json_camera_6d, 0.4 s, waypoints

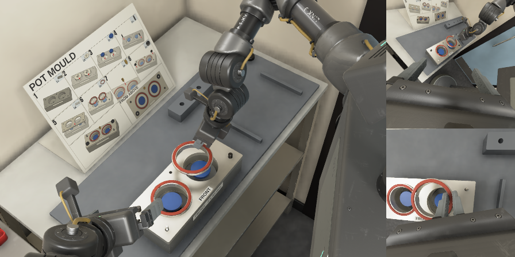R 16 35 1323, -31 50 81, 37 -72 58, 11. L -117 144 873, 24 -14 96, 94 -21 -26, 110. Base. Camera 2001, -1 -63 -78
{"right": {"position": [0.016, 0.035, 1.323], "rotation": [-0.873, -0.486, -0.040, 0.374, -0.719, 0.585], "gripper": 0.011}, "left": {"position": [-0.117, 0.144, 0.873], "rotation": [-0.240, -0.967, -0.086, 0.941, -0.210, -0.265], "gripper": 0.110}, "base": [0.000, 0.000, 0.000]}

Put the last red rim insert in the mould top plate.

{"right": {"position": [0.041, 0.046, 1.338], "rotation": [-0.863, -0.504, -0.024, 0.401, -0.713, 0.575], "gripper": 0.000}, "left": {"position": [-0.117, 0.144, 0.873], "rotation": [-0.240, -0.967, -0.086, 0.941, -0.210, -0.264], "gripper": 0.110}, "base": [0.000, 0.000, 0.000]}
